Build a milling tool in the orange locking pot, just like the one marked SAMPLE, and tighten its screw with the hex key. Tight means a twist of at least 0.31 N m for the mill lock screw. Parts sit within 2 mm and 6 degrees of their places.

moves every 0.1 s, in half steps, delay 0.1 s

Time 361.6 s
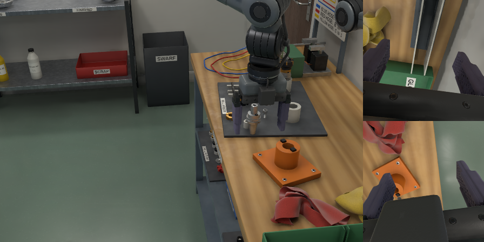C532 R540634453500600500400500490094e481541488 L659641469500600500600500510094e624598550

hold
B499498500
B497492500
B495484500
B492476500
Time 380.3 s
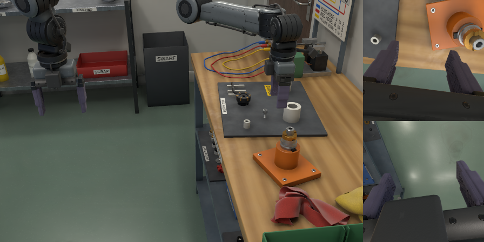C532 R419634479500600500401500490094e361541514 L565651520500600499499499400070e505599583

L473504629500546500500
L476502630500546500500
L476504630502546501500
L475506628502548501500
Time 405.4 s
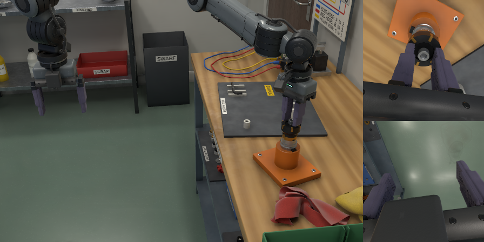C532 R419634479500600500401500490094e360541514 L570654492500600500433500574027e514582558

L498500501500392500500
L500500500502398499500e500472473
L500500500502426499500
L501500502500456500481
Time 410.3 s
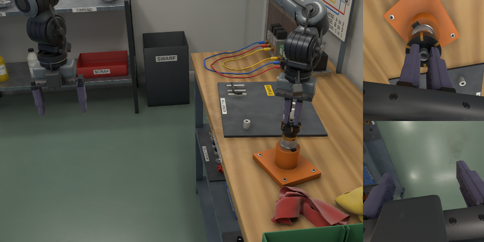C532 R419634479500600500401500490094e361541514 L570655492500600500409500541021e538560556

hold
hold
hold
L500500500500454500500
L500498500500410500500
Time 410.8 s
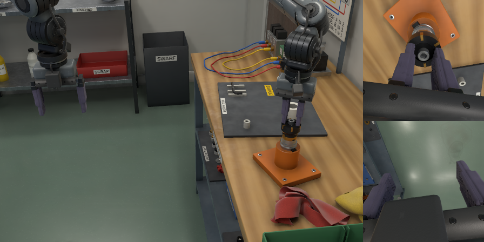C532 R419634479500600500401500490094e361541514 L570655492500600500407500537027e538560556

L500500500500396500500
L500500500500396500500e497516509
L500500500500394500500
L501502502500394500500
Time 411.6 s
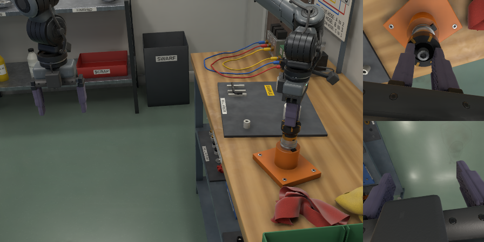C532 R419634479500600500401500490094e361541514 L570654492500600500466500406027e536567560

L500502500500396500500
L498502499500396500500e480530510
L500500500500394500500
L500500500500396500500
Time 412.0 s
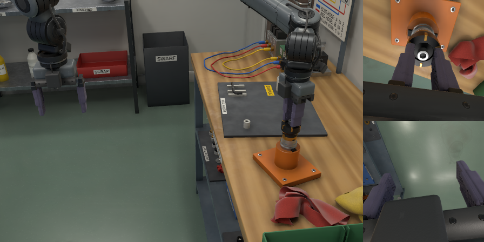C532 R420634479500600500401500490094e361541514 L570655492500600500544500410027e533573563

L500500500500396500500
L500500500500396500500
L500500500500396500500
L500500500500394500500
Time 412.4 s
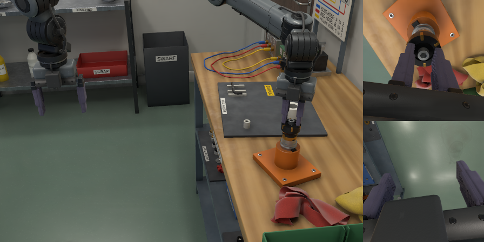C532 R419634479500600500401500490094e361541514 L570654492500600500595500470027e528579565

L499500498500394500500
L500502500502396499500
L500500500502396499500
L500500500499396498500
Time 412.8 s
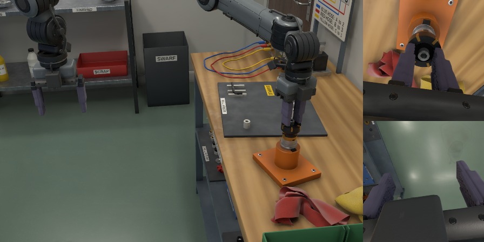C532 R419634479500600500401500490094e361541514 L570655492500600500587500549027e522583565

L500500500499396498500
L500500500500396500500
L499500498500396500500
L500500500500396500500
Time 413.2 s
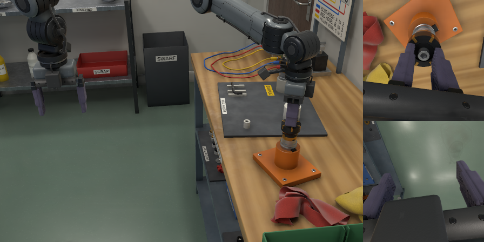C532 R420634479500600500401500490094e361541514 L570654492499600500525500597027e517585564

L500500500502396499500
L500500500502396499500
L502500499499396498500
L500500500499396498500
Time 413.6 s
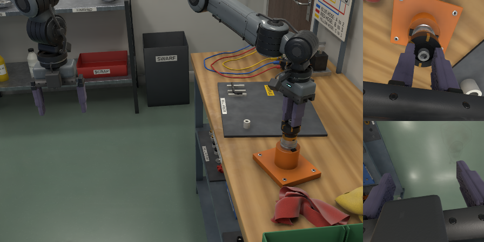C532 R419634479500600500401500490094e361541514 L570655492499600500448500585027e515583560

L498500501502396499500
L500498500502402499500
L502498499500428500500
L500500500500456500500
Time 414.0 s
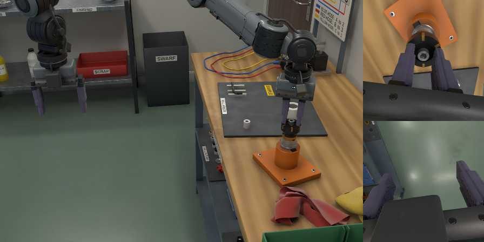C532 R420634479500600500401500490094e361541514 L570654492500600500403500526027e514578554

L500500500502480499500
L500500500
hold
L500500500500502500481
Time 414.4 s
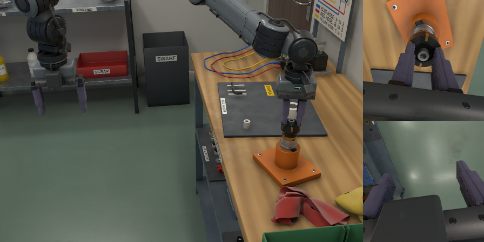C532 R420634479500600500401500490094e361541514 L570654492500600500401500512027e514576552

L500500500
hold
hold
hold
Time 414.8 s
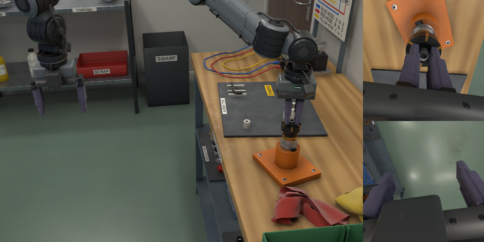C532 R419634479500600500401500490094e361541514 L570654492500600500401500513015e514576552

hold
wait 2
L500500500500544500500
L500500500500588500500
L500500500500604500500
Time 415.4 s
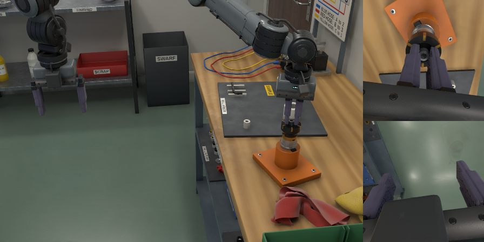C532 R420634479500600500401500490094e361541514 L570655492500600500406500535015e514577553

L500500500500606500500
L500500500500608500500
L500500500500606500500
L500500500500606500500
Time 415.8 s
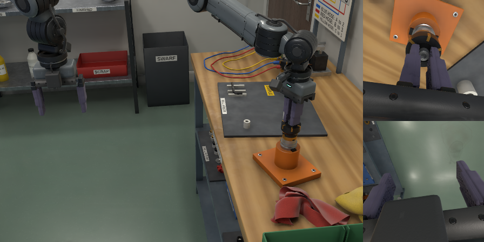C532 R420634479500600500401500490094e361541514 L570655492500600500461500592015e514583559

L500500500500606500500
L500500500500606500500
L499500498500606500500
L499500498500604500500
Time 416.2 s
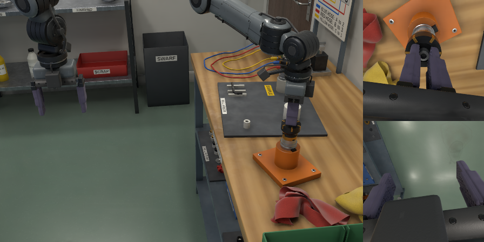C532 R420634479500600500401500490094e361541514 L570655492500600500540500592015e516585564

L499500498500604500500
L499500498500604500500
L499500498500604500500
L499500498500604500500e533480499
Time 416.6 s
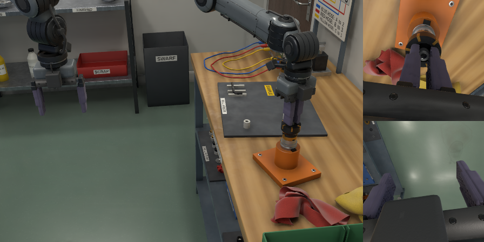C532 R420634479500600500401500490094e361541514 L570655492500600500594500535015e520584565

L499500498500606500500
L499500498500606500500
L499500498500604500500
L499500498500604500500
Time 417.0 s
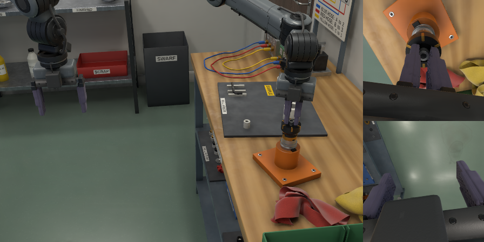C532 R420634479500600500401500490094e360541514 L570655492500600500590500457015e527580565

L499500498500606500500
L499500498500604500500
L499500498500604500500
L499500498500604500500
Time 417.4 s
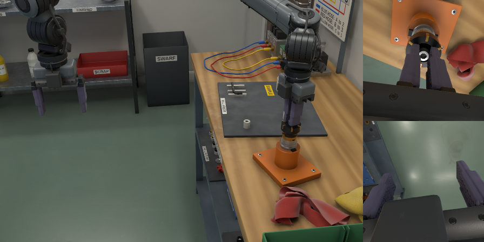C532 R420634479500600500401500490094e360541514 L570655492500600500531500405015e533573563

L500500500500606500500e512478490
L500500500500606500500
L500500500500604500500
L500500500500604500500
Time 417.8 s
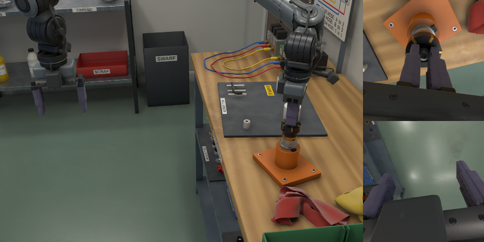C532 R420634479500600500401500490094e360541514 L570655492500600500453500412015e536567560

L500500500500606500500
L500500500500606500500
L500500500500606500500e502488491
L500500500500606500500
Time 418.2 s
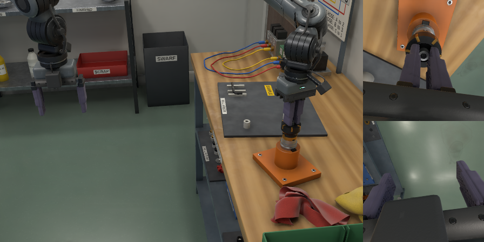C532 R420634479500600500401500490094e361541514 L570655492500600500404500473015e537563557

L500500500500600500500
L500500500500574500500
L500500500500544500515
L500500500500520500512
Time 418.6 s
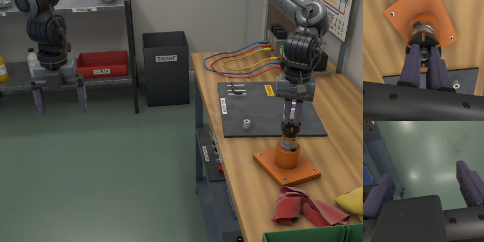C532 R420634479500600500401500490094e361541514 L570655492500600500407500536015e537560556

hold
L500500500500502500500
hold
hold
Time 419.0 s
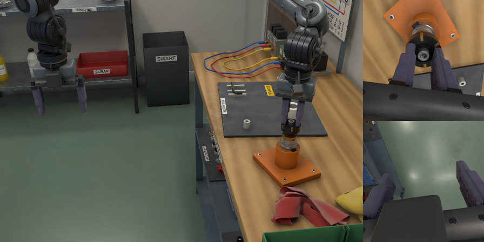C532 R419634479500600500401500490094e361541514 L570655492500600500409500541027e537560555

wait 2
L500500500500454500500
L500500500500408500500
L500500500500394500500e500518513
L500500500500392500500
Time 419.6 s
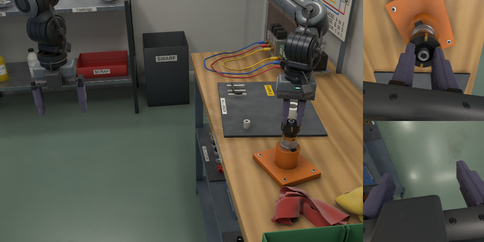C532 R419634479500600500401500490094e361541514 L570655492500600500400500508027e538561556

L500500500500392500500
L500500500500394500500
L500500500500394500500
L500502500502392499500e491522511
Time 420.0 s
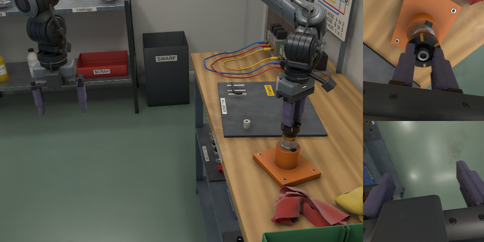C532 R419634479500600500401500490094e361541514 L570655492500600500426500433027e537565559

L500500500500392500500
L498500501500392500500
L500500500500394500500
L499500498500394500500
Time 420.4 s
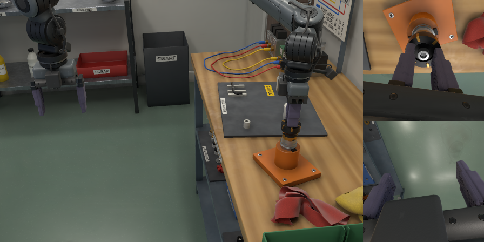C532 R419634479500600500401500490094e360541514 L570655492500600500500500400027e535570561

L501502502500392500500
L500502500500394500500e474534512
L500500500500394500500
L498500501500394500500
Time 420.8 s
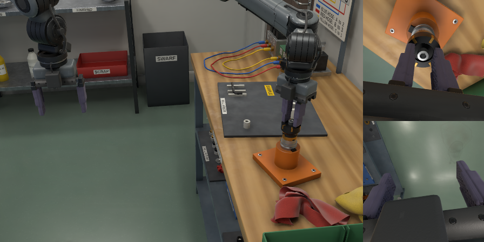C532 R420634479500600500401500490094e361541514 L571655492500600500573500431027e531576564

L500500500500394500500
L500502500502394499500
L499500498502394499500
L499500498499394498500
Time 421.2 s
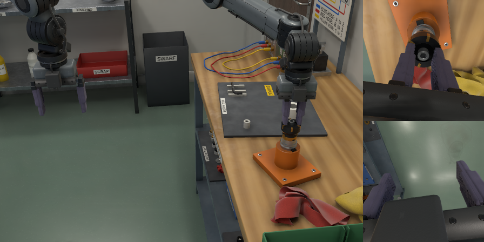C532 R419634479500600500401500490094e360541514 L570655492500600500600500507027e524582565

L500500500499394498500
L500500500500394500500
L500500500500394500500
L500500500500394500500
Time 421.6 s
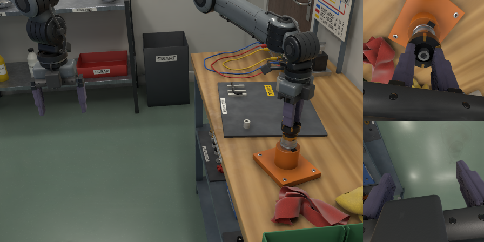C532 R419634479500600500401500490094e360541514 L570655492499600500563500578027e519585565

L500500500502394499500
L502500499501394498500
L499500498499394498500
L498500501500394500500
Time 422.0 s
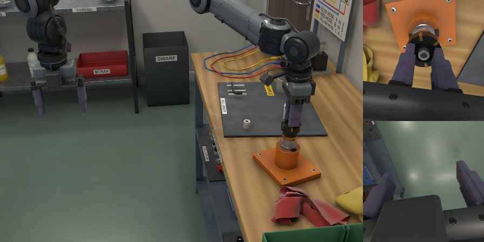C532 R420634479500600500401500490094e360541514 L571655492500600500486500599027e516585562

L500498500502394499500
L502498499502394499500
L500500500500394500500
L500500500500398500500
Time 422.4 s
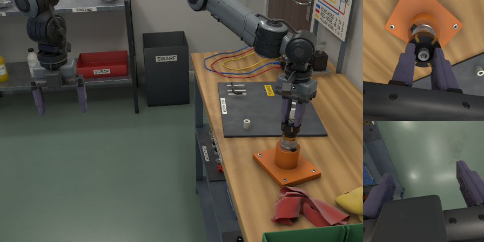C532 R420634479500600500401500490094e360541514 L570655492500600500418500557027e514581557

L500500500502426499500
L500500500502458499500
L501500502502482499500
hold
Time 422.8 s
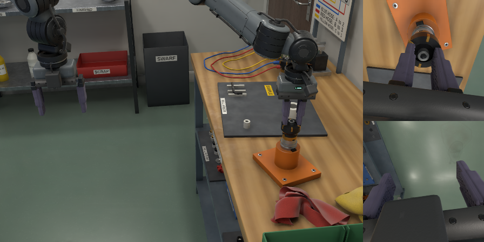C532 R420634479500600500401500490094e360541514 L570655492500600500400500504027e514576551

L502500499499500498500
L500500500500500500481
hold
hold
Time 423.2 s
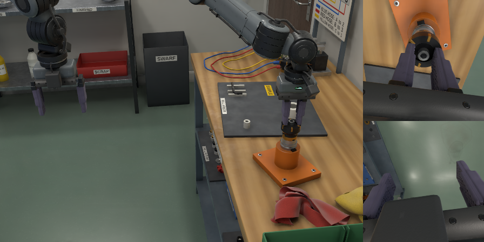C532 R419634479500600500401500490094e360541514 L570655492500600500400500501027e514576551

hold
hold
hold
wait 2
L500500500500546500500
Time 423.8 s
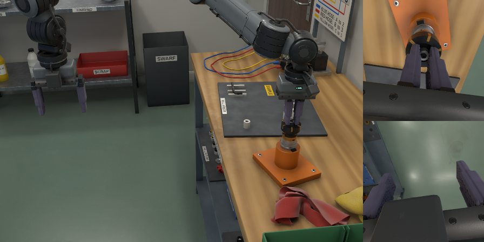C532 R419634479500600500401500490094e360541514 L570655492500600500400500501014e514575551

L500500500500592500500
L500502500498606501500e501534537
L500502500500608500500
L500502500500608500500
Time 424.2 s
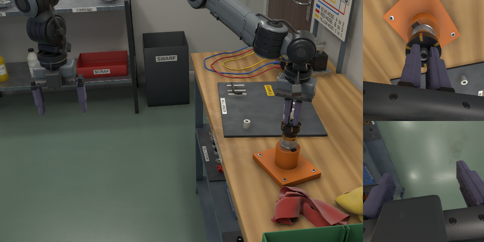C532 R419634479500600500401500490094e360541514 L570655492500600500415500553014e514580556

L500502500500608500500
L500502500500608500500
L500502500500608500500
L502502499500608500500
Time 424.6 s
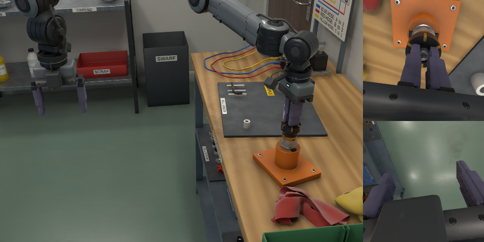C532 R420634479500600500401500490094e361541514 L570655492500600500480500598013e515584562

L502502499500608500500
L499502498500608500500
L499502498499608498500
L499502498499608498500
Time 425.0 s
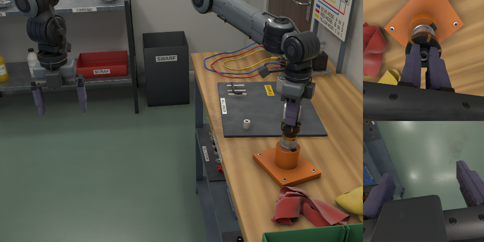C532 R420634479500600500401500490094e360541514 L570655492500600500558500581013e518585565

L499502498500608500500
L499502498500608500500
L499502498500608500500
L499502498500610500500
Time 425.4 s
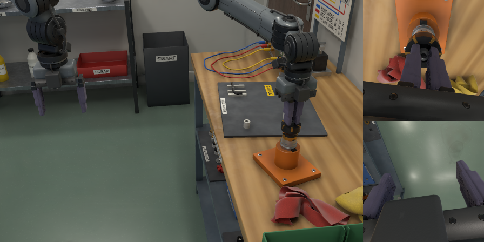C532 R420634479500600500401500490094e360541514 L570655492500600500599500513013e523583566

L499502498500610500500
L499502498500608500500
L499502498500608500500
L499502498500608500500
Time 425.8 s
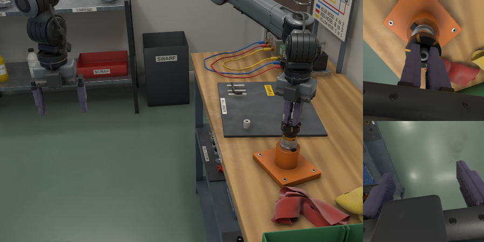C532 R420634479500600500401500490094e360541514 L570655492500600500577500436013e530577564

L499502498500608500500
L499502498500608500500
L498502499500608500500
L498502501500608500500
